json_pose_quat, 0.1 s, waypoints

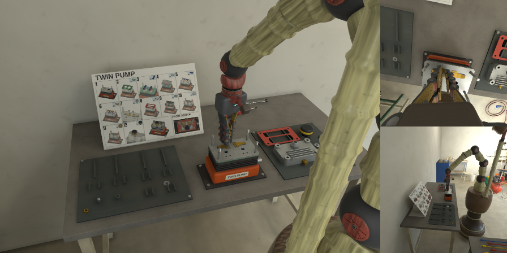R 511 164 942, -1 0 -100, 33 -94 -1, 8. Base. Camera -275 417 1582, 80 -12 -59, -15 -99 0
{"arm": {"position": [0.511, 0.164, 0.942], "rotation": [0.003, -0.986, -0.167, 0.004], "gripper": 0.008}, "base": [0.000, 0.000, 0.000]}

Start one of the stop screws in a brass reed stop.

{"arm": {"position": [0.511, 0.164, 0.944], "gripper": 0.005}}
